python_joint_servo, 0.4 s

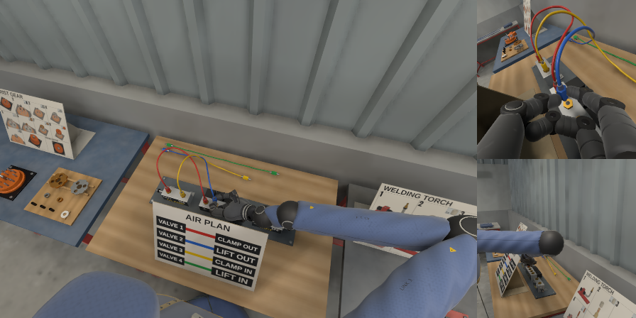R joints 96 42 -119 137 -11 -18 -162, 534 97 122, 16 80 -57, 85 -41 -33, 0, tips 0 -3 168, 15 25 176, -15 -25 119. Torso joints 707. Base. Camera 195 -134 1063, 52 19 -84, 33 -94 -1
arm.servo_j([1.680, 0.733, -2.083, 2.387, -0.200, -0.322, -2.819])
arm.gripper.move(0.000)
arm.move_thumb(0.000, -0.003, 0.168)
arm.move_index(0.015, 0.025, 0.176)
arm.move_middle(-0.015, -0.025, 0.119)
torso.move(0.707)
base.move(0.000, 0.000, 0.000)

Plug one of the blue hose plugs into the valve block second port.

arm.servo_j([1.704, 0.709, -2.100, 2.376, -0.217, -0.310, -2.842])
arm.move_thumb(0.000, 0.015, 0.156)
arm.move_index(0.015, 0.003, 0.169)
